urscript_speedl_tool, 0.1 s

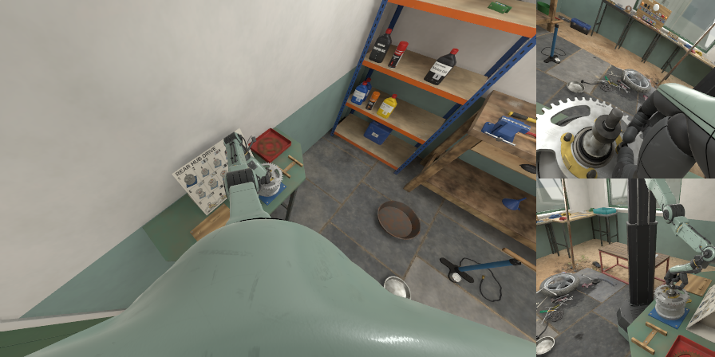R -29 850 519, 16 99 2, 64 -9 -77, 0, tips 22 42 129, 24 69 131, 8 53 76, -13 52 67. Base. Head -3 58. Camera 992, 0 85 53, 100 0 0

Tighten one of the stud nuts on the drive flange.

speedl(in_tool([0.005, 0.009, 0.005, 0.09, 0.05, -0.63]), a=5)
rq_move(251)
set_thumb([0.000, 0.000, 0.000])
set_index([0.000, 0.000, 0.000])
set_middle([0.000, 0.000, 0.000])
set_ring([0.000, 0.000, 0.000])
set_base([0.000, 0.000, 0.00])
set_head([0.00, 0.00])
